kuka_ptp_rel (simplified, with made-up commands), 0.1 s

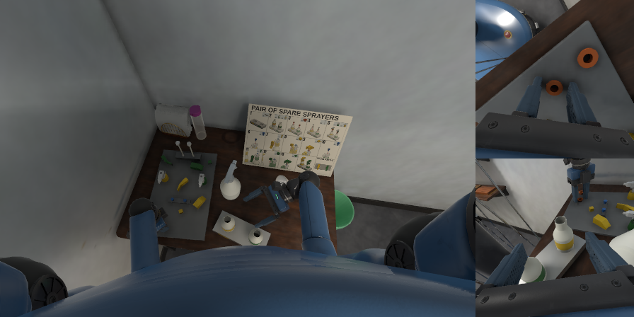R joints 12 -6 82 56 -108 64, 310 -83 169, -26 86 -43, 96 28 -1, 94. L joints 16 -11 83 1 -72 -75, 332 284 30, 1 -1 -100, 86 51 0, 41. Torso joints 843. Base. Camera 94 -6 990, 47 -5 -88, -10 -100 0

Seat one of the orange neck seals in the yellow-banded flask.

L: GRIP(21.7)
